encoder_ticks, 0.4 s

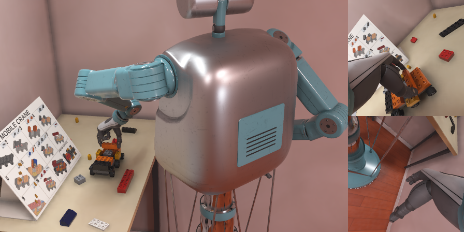R joints -50 14 -4 123 -2 -52 -10, 93 -275 -12, -28 -30 -91, 87 33 -38, 96, tips 15 -12 123, 21 106 124, 4 106 125. L joints 76 12 -119 74 -134 74 -52, 514 137 79, 0 -1 -100, -73 -69 0, 39, tips 14 -8 125, 15 -80 125, 7 -44 63. Torso joints 435. Base. Camera -894 822 982, 73 -52 -45, -59 -81 -1
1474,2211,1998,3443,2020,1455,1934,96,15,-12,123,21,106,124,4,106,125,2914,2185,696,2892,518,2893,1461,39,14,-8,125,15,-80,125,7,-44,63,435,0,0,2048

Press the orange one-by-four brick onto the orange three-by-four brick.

1474,2211,1998,3443,2020,1455,1934,96,15,-12,123,21,106,124,4,106,125,2904,2183,691,2883,509,2883,1465,24,16,-38,121,18,-52,119,7,-44,63,435,0,0,2048
